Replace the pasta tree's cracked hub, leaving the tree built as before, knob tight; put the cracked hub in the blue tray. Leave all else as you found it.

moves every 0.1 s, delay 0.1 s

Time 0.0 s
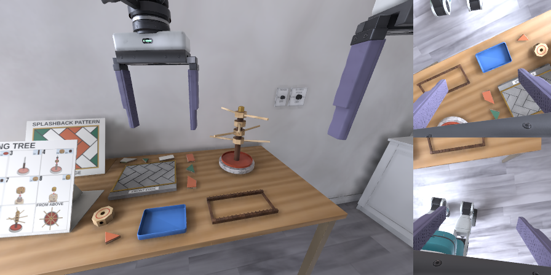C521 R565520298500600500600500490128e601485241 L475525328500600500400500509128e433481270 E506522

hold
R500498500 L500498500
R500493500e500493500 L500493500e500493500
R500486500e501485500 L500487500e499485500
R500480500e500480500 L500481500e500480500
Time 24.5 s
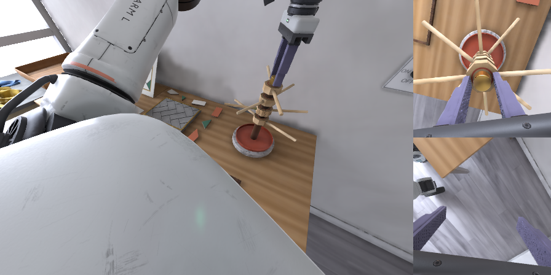C548 R612570250500600500596500527128e611529180 L557560366500600500509500600040e488498337 E553549

hold
hold
L500500500500522500500
L500500500500546500500
L500500501500554500500
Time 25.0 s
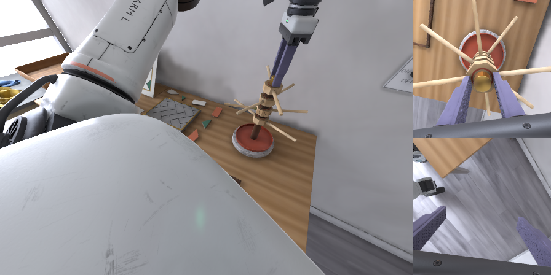C548 R612570250500600500596500527128e611529180 L557560366500600500523500597040e488498337 E553549

L500500501500554500500
L500500500500554500500
L500500500500554500500
L500500500500554500500
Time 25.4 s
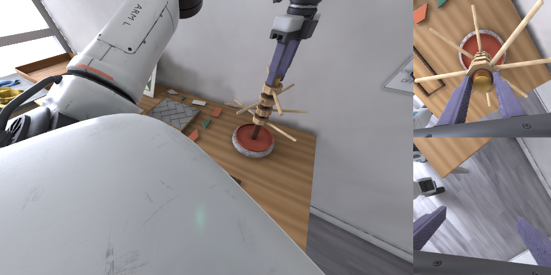C548 R612570250500600500596500527128e611529180 L557560367500600500582501558040e488501339 E553549

L500500500500555500500
L500500500500555499500
L500500500500554499500
L500500500500554500500e500502501
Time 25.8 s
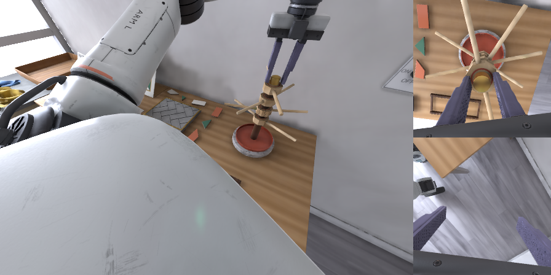C548 R612570250500600500596500527128e611529180 L557560367500600500595500468040e487503340 E553549

L500500500500554500500
L501500500500554500500
L500500500500555500500
L500500500500555500500
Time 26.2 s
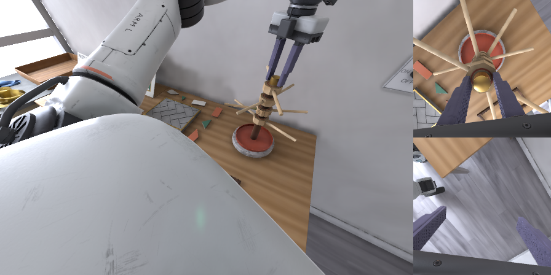C548 R612570250500600500596500527128e611529180 L557560367500600500540500409040e487505341 E553549

L500501500500554500500
L500500500499554500500
L500500500500554500500e500501500
L500500500500555500500
